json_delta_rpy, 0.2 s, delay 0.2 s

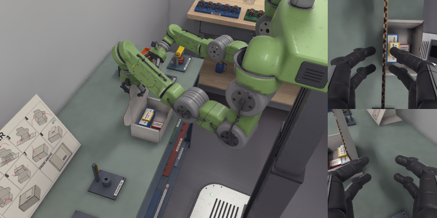R 623 -185 1000, 24 85 -47, 96 -28 0, 44, tips 19 -30 146, 18 30 146, -18 29 146, -18 -30 147. L 558 17 1065, 3 -31 -95, -100 -10 0, 23, tips 18 20 147, 18 -19 146, -18 -20 146, -18 20 146. Base. Camera 56 866 1921, 28 -65 -70, -91 -42 2

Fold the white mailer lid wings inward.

{"left": {"grip": 0.10, "thumb": {"thumb_x": 0.0, "thumb_y": -1.5, "thumb_z": 0.2}, "index": {"index_x": 0.0, "index_y": 2.0, "index_z": 0.0}, "middle": {"middle_x": 0.0, "middle_y": 1.0, "middle_z": 0.0}, "ring": {"ring_x": 0.0, "ring_y": -2.0, "ring_z": 0.0}}}
